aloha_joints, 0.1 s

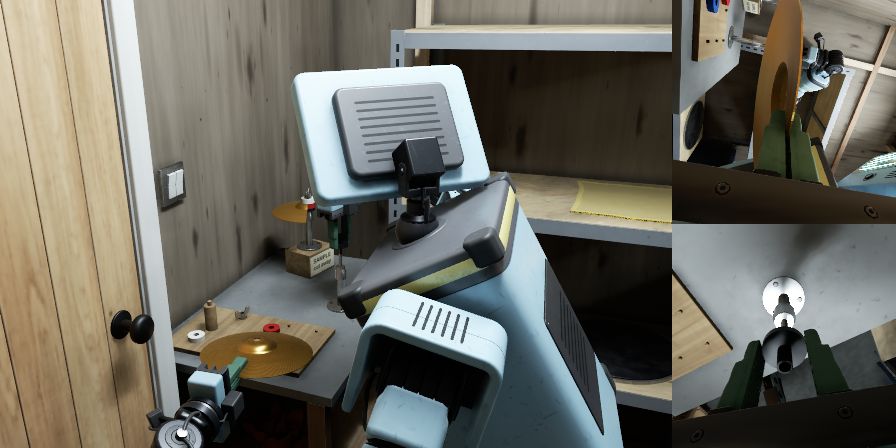R joints 131 80 -78 118 -77 110 -120, 390 -412 176, 0 -1 -100, -34 -94 1, 37. L joints 43 47 -16 123 -47 54 -155, 398 127 149, 0 -100 7, 1 7 100, 1. Torso joints 374. Base. Camera -47 956 726, 29 -90 -33, -95 -30 -2
[0.745, 0.825, -0.284, 2.146, -0.823, 0.949, -2.709, 0.01, 2.278, 1.400, -1.360, 2.065, -1.348, 1.913, -2.090, 0.33, 0.374, 0.000, 0.000, 0.000]

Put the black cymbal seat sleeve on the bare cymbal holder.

[0.743, 0.822, -0.283, 2.145, -0.820, 0.948, -2.712, 0.00, 2.271, 1.404, -1.363, 2.068, -1.353, 1.906, -2.093, 0.00, 0.374, 0.000, 0.000, 0.000]
